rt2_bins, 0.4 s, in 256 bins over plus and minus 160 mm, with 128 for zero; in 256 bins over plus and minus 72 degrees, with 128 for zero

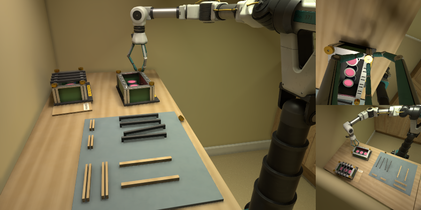R 404 -722 106, 0 0 -100, -96 27 0, 35, tips 0 -24 199, 21 12 199, -20 12 199. Base. Camera 683 558 521, -26 -86 -44, -96 28 1

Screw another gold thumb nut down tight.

0 128 128 128 128 128 218 204 128 128 128 128 128 128 128 128 128 128 128 128
